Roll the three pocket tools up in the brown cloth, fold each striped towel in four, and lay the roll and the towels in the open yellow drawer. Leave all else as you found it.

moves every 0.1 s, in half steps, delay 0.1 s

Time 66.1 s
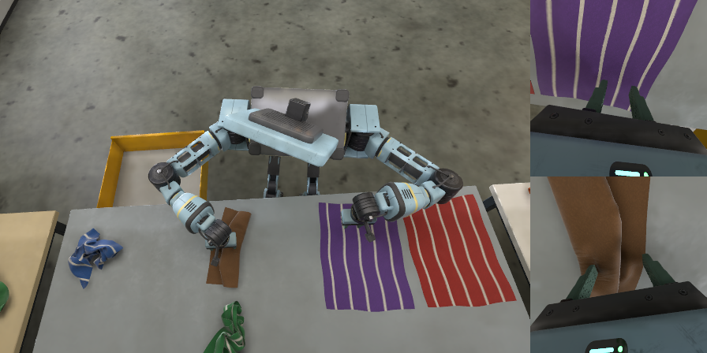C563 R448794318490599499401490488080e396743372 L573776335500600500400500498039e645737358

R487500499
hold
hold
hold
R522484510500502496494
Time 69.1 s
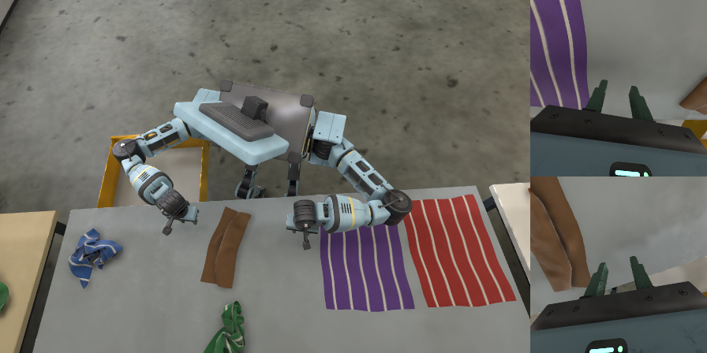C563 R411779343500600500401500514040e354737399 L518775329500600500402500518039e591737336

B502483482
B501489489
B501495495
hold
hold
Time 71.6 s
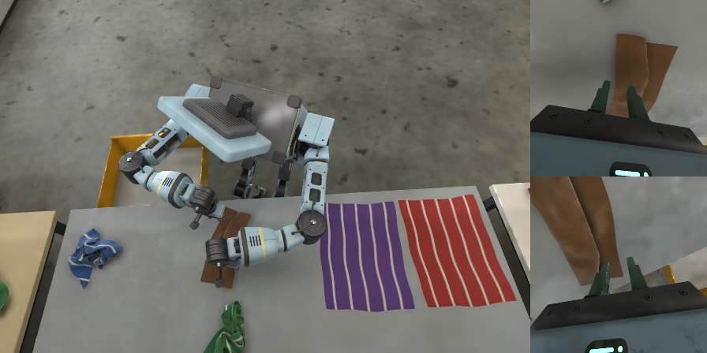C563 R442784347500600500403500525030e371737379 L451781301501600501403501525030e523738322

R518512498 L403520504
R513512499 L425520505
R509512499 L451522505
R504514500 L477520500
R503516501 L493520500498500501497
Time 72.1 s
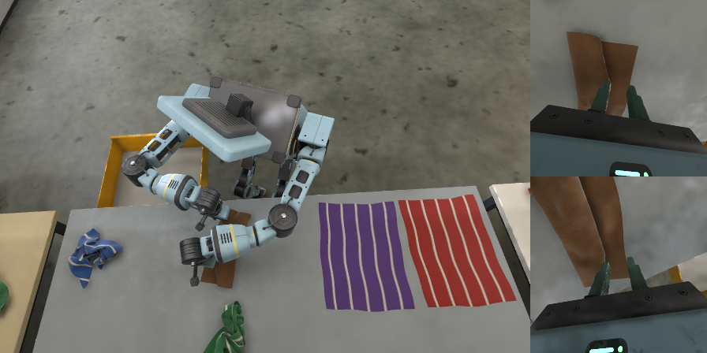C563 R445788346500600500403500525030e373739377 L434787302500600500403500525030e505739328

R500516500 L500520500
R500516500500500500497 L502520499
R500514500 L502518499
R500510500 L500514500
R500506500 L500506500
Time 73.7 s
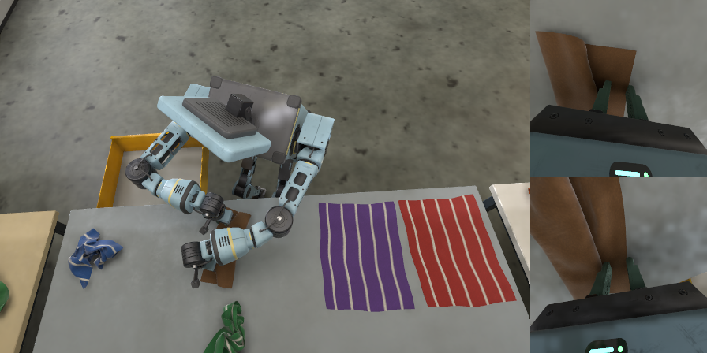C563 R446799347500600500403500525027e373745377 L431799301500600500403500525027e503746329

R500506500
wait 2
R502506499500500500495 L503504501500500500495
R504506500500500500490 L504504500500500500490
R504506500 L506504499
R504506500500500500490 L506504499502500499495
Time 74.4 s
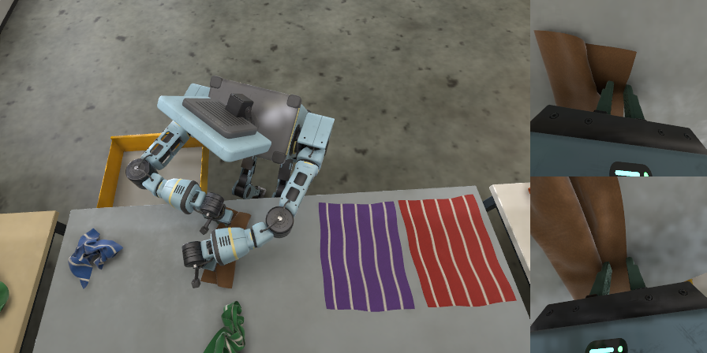C563 R446799346500600500403500525027e374745376 L432799301499600500403500525017e505746328

R506506499 L506504499
R506506499500500500490 L505504497500500500497
R503506498502500499491 L505504497
R503506498 L506504499500500500497
R504506500500500500497
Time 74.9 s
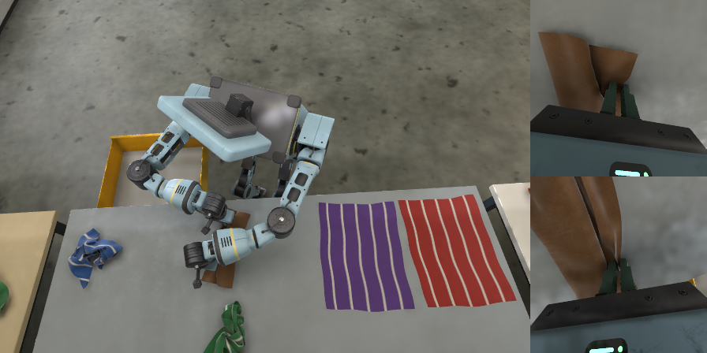C563 R447799346500600500403500525007e375745376 L433799301499600500403499525004e506747328

R504506500 L504504500502500499495e503494498
R504506500 L506504499
R504506500
L505504497
hold
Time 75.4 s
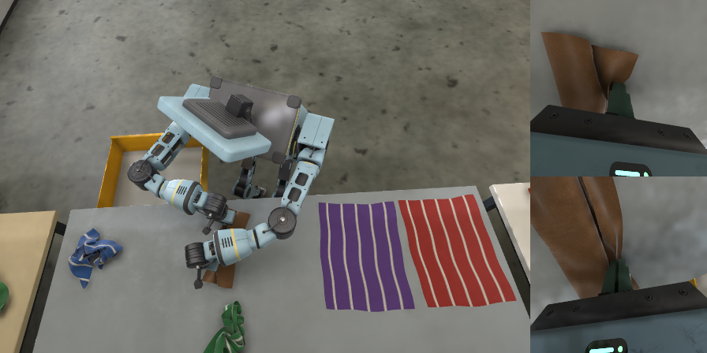C563 R448799346500600499403500525002e376745375 L434799301499600500403499525000e507746327

hold
hold
L501494497499500498510
L500482496499500498520
L497476495500500500500
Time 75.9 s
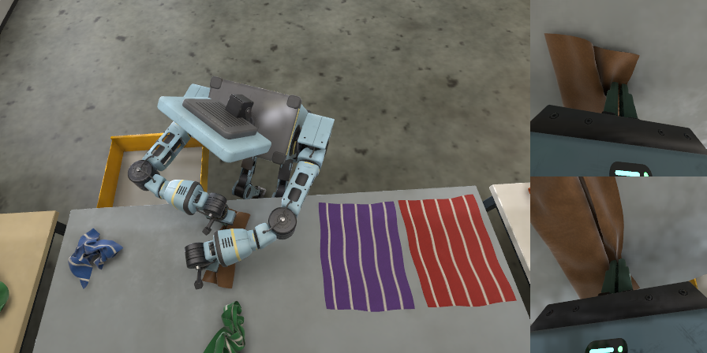C563 R448799346500600499403500525002e376745375 L434797300500600500403500525019e506745327

L497476495500500500510
L496484490
L495492484500500500509
L494498483
L493498485
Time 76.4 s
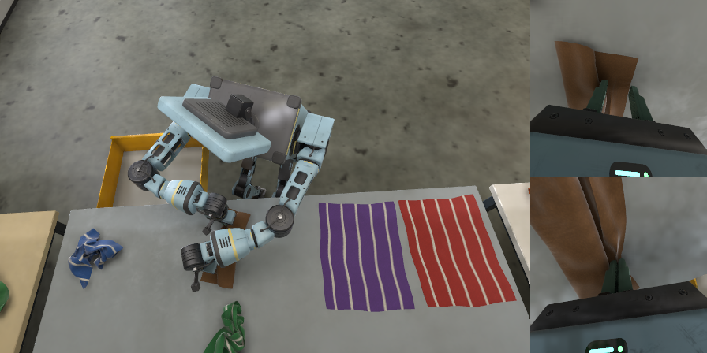C563 R448799346500600499403500525002e376745375 L433794297500600500403500525038e503743329

L496500490
hold
hold
hold
L502506499
L502514499
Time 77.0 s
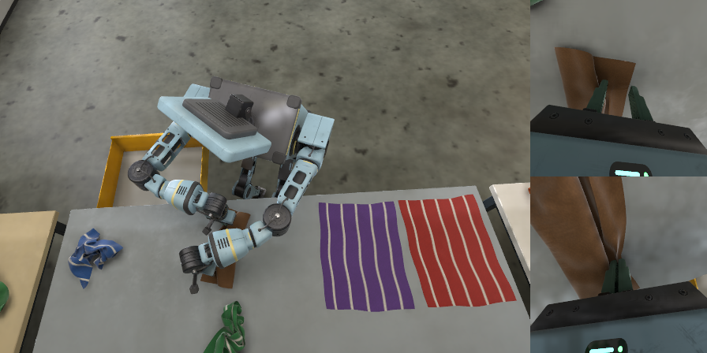C563 R448799346500600499403500525002e376745375 L432794296500600500403500525038e502743329

L500518500
L500518500
L500518500
L500516500
L500512500
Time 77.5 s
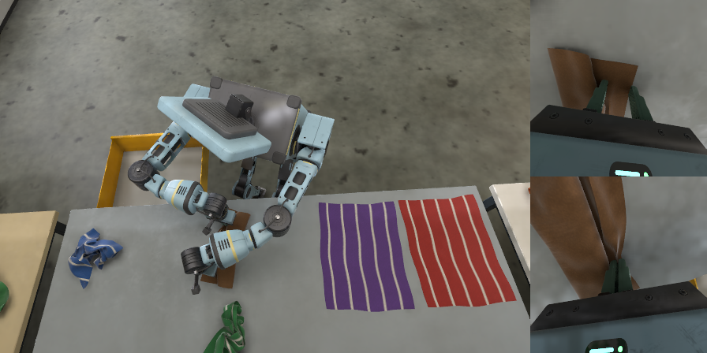C563 R448799346500600499403500525002e376745375 L433799296500600500403500525038e502746329

L500508500
hold
hold
L502504499500500500492
L502504499500500500490
L503504498502500499496
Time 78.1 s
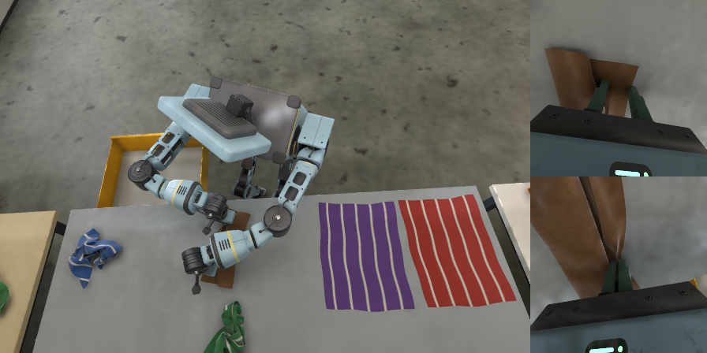C563 R448799346500600499403500525002e376745375 L432799296499600500403500525030e503746329

L505504497502500499490
L504504500499500498493
L504504500499500498497
L503504498
L505504497500500500494
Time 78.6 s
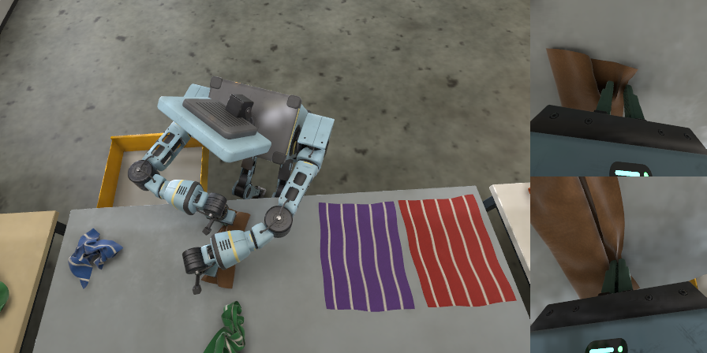C563 R448799346500600499403500525002e376745375 L433799296500600500403500526015e503746329

hold
L505504497502498499497
L506504499
L504504500500500500500
L505504497
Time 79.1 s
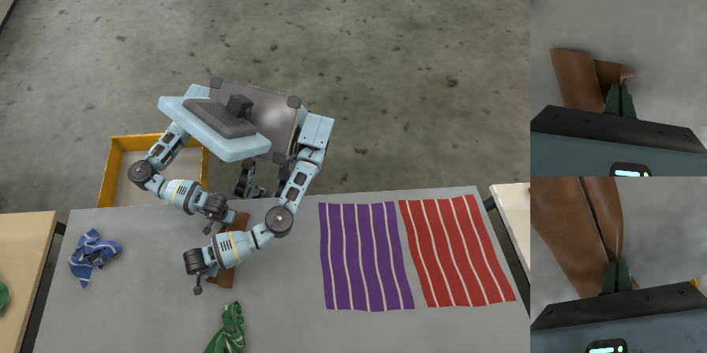C563 R448799346500600499403500525002e376745375 L434799296500600500403500525003e504746328

hold
hold
hold
R500496500 L502496499
R502484499 L502484499
R502474499 L502474499500500500495
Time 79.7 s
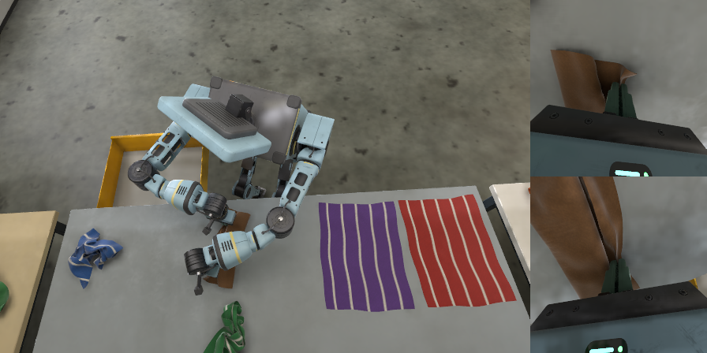C563 R448799346500600500403500525002e376744375 L435798295500600500403500525003e505745328

R500468500 L500468500
R500464500 L500466500
R500464500e500474500 L500466500e498474501
R502464499 L500466500
R500466500 L500466500
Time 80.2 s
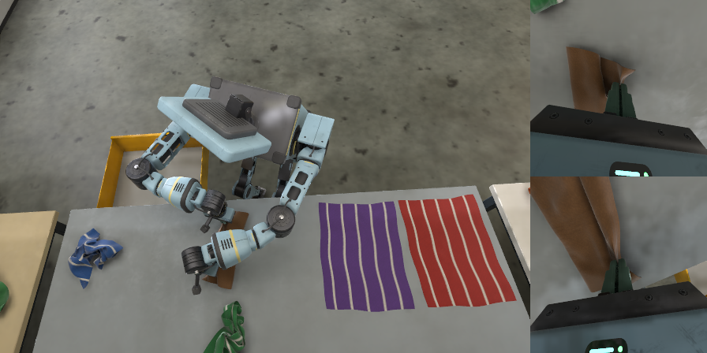C563 R448790346500600500403500525002e376739375 L435790295500600500403500525002e505740328

R500466500 L500468500
R502464499 L500466500
R502464499 L500464500
R500466500 L502464499
R502466499 L502468499
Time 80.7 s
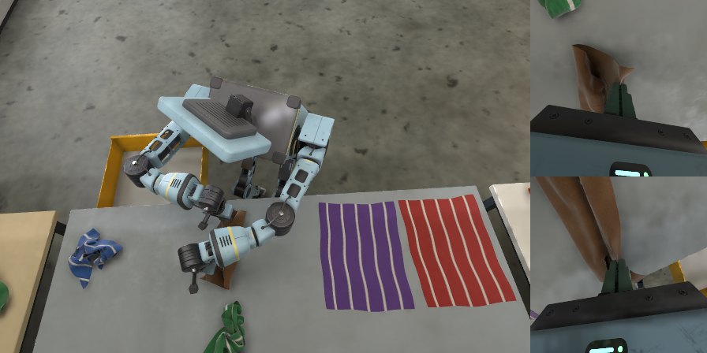C563 R448780346500600500403500525002e377734375 L435780295500600500403500525002e504735329

R502470499 L500470500
R500474500502500499500 L500474500
R501478502 L500478500
R500488500
R500496500
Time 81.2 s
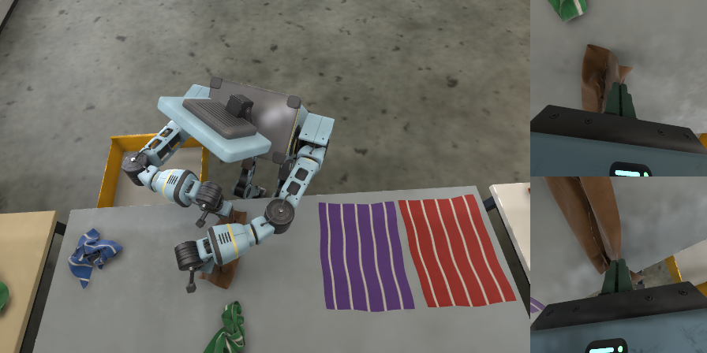C563 R449773346500600500403500525002e377731375 L435773295500600500403500525002e503732329

hold
L500500500
hold
hold
hold
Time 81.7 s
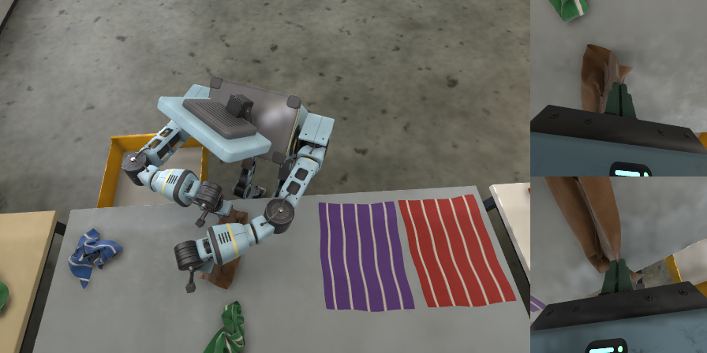C563 R449773346500600500403500525002e377731375 L435773295500600500403500525002e503732329

hold
hold
hold
hold
hold
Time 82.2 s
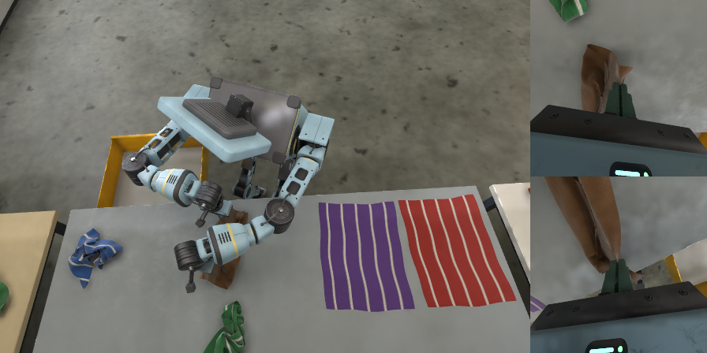C563 R449773346500600500403500525002e377731375 L435773295500600500403500525002e503732329

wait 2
R502498499 L502498499
R503492498 L503492498
R506484499 L506484499
R509478499 L509478499
R512476497 L511476498
R511478495 L510478496
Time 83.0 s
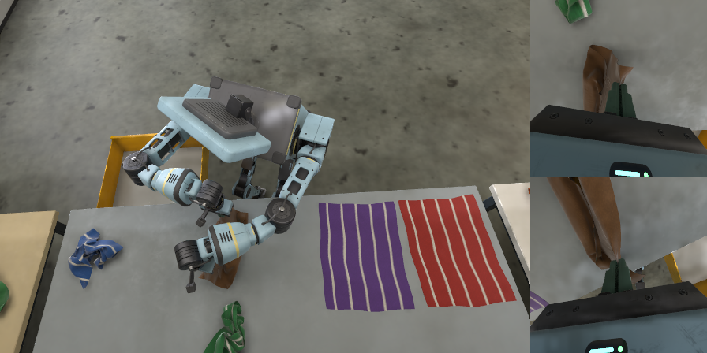C563 R451769345500600500403500525002e379729374 L437769295500600500403500525002e505730329

R508480497e507480500 L508482497
Re501488502 L504488500
hold
R500500500
hold
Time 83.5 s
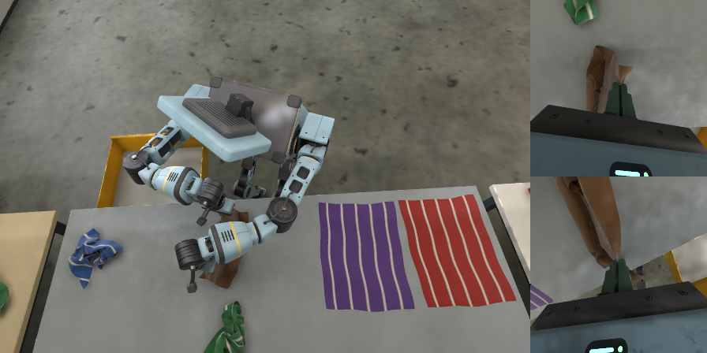C563 R452766345500600500403500525002e381727374 L438766295500600500403500525002e505729329

hold
L500500500
hold
hold
hold
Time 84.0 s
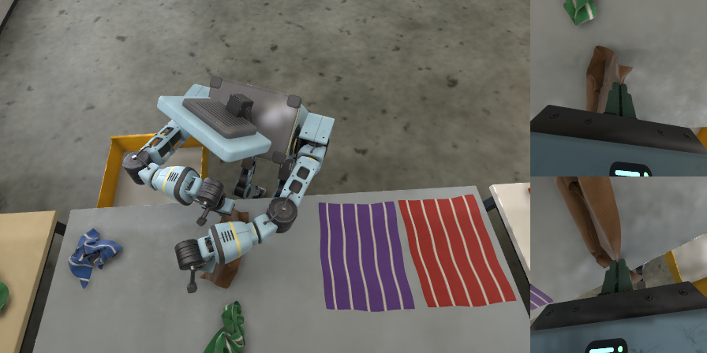C563 R452766345500600500403500525002e381727374 L438767295500600500403500525002e505729329

hold
hold
R508502497499500503500 L510504496502500503500
R518506496500500504500 L520506494504500510500
R526508493501500506500 L531508493503500512500
R528510492501500506500 L535510492503500512500
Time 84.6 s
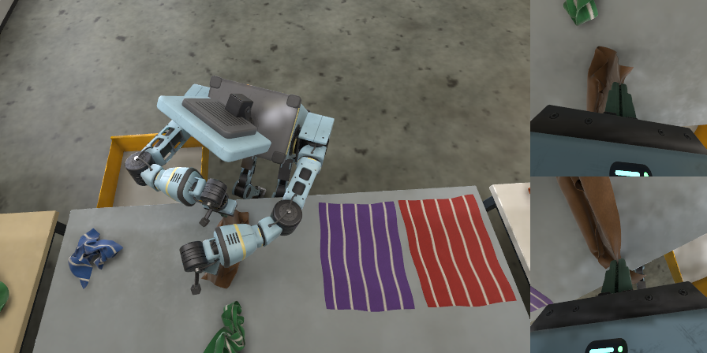C563 R455767344497600501403497525002e385726372 L442768294494600501403494525002e512731326

R528512492501500506500 L534512490503500512500e562512482
R528512492501500506500 L532512491505500511500
R528512492501500506500 L532514491505500511500
R526514493501500506500 L531516493503500512500
R526516493501500506500 L529516494503500512500
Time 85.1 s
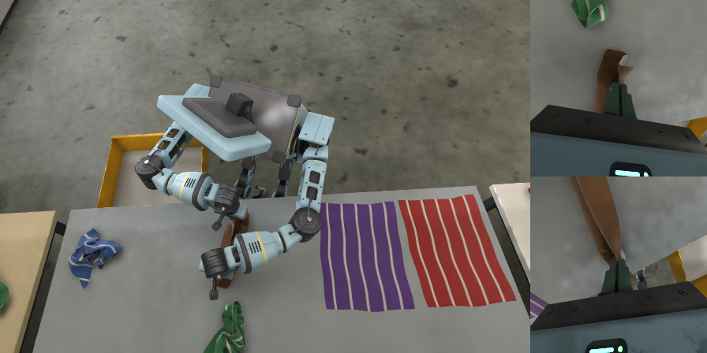C563 R462771342491600502404491525002e394726368 L451771291483598504405483525002e527735322

R525518494501500506500e537490491 L529516494503500512500
R525518494501500506500e531478497 L529520494505500511500
R524518492500500504500e535484495 L526520493505500511500
R522520493500500504500 L524520492502500511500
R518524496501500506500 L522524493502500511500
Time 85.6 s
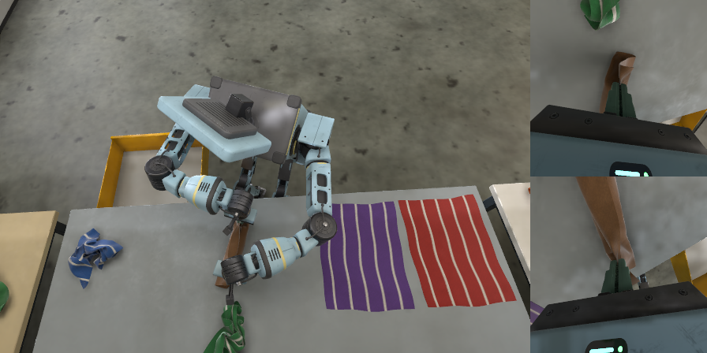C563 R469776340486599504404485525002e404724366 L458776289473596507407472524002e539742321

R518526496501500506500 L521526496502500511500
R520528494501500506500 L521528496503500512500
R518530496500500504500 L520530494505500511500e535520504
R516530495500500504500 L518530496504500510500
R511532495500500504500 L512532497502500511500
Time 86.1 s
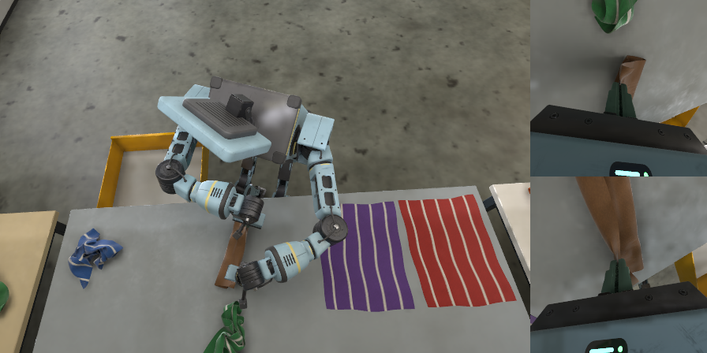C563 R474784339481598505405480525002e411728364 L464784288464593510410462523002e549748321

R509534499500500504500 L510534496502500511500
R506536499500500504500 L509538499503500508500
R503538498500500504500 L504538500503500508500
R503536498502500503500 L503536501502500511500
R502530499e511506498 L502530499501500509500
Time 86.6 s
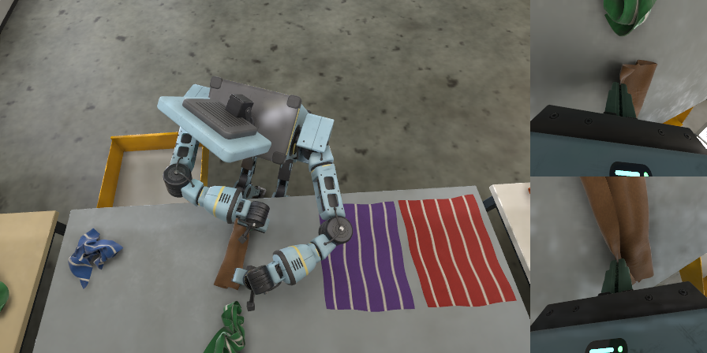C563 R476793339477597506406476525002e415733363 L465793288456589512414454523002e554755323

R503518501501500502500e509502499 L502516499501500506500
hold
L500500500
hold
hold
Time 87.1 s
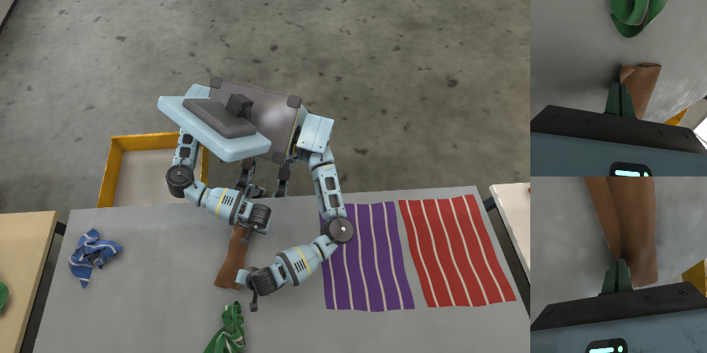C563 R476795339476597506406475524002e416733363 L465796287453588512415452522002e555757324

hold
R502500499499500498507 L502500499499500498510
R503502498498500497514 L504500500500500496515
R504502500499500494500 L504502500500500496500
R506502499499500494509 L506502499498500497508
R508502497499500494500 L508502497498500497500
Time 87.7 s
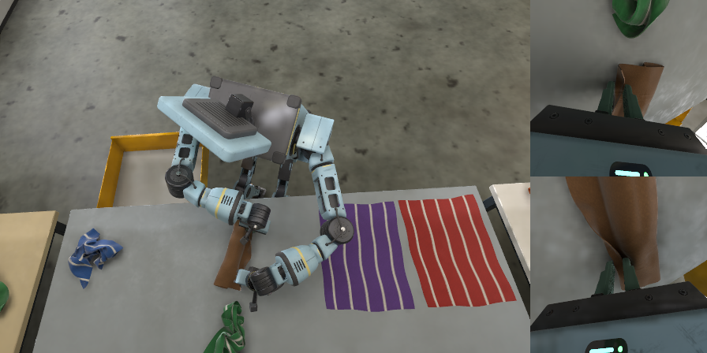C563 R477796339479598505405479525023e415734363 L466796287455589512414454522024e555757323

R508502497497500492503 L510502496500500496504
R511502495496500490500 L512502497499500494500
R516500495496500490500 L514500496497500492500
R521498496497500488500 L522496493498500489500
R525494494496500486503 L526494493498500489503
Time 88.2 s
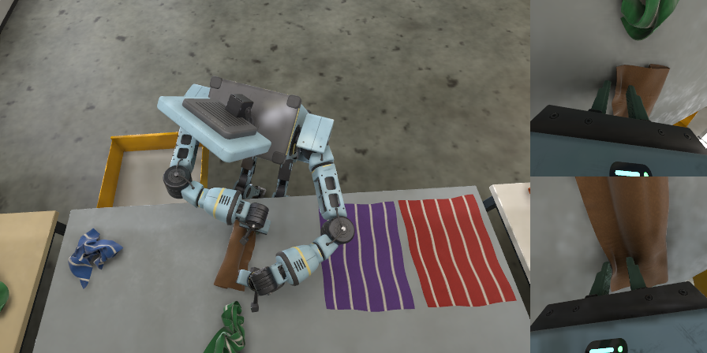C563 R480796338487599503404487525028e414735363 L469796286460591510412459523029e555755323

R522490493496500486500 L525490494497500488500
R520484494496500486505 L518484496496500486504
R514468496497500488500 L511466498496500486500
R510450496498500489504 L509450499497500483504e484460493
R506444499498500489500 L508444497497500483500e479454492
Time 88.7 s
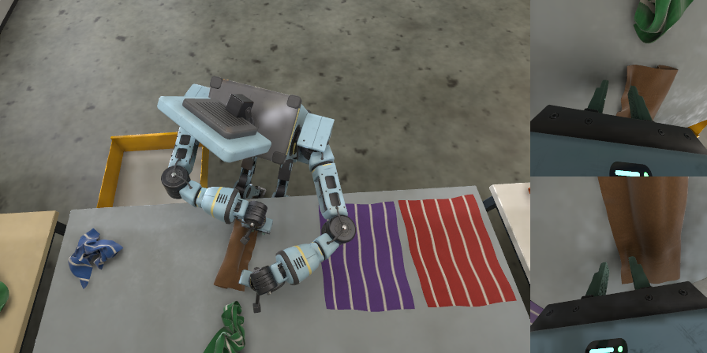C563 R485790336500600500403500525040e412734363 L475790285472596507407471524040e554749322

R506450499496500490500 L506450499498500485500
R503470498 L503470498498500489500
L502490499
L500500500
hold
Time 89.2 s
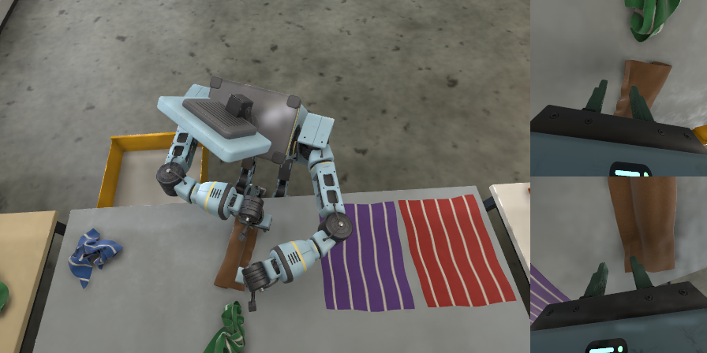C563 R486782336505600498403505525040e410731364 L476782285481598505405481525040e551743322

R498500501500500500507 L506498501
R487500501501500502500 L532490501496500490500
R473500503503500505514 L563482503494500480500
R462498503501500506500 L586476505494500475500
R456498502501500506507e471488506 L598476509495500477500
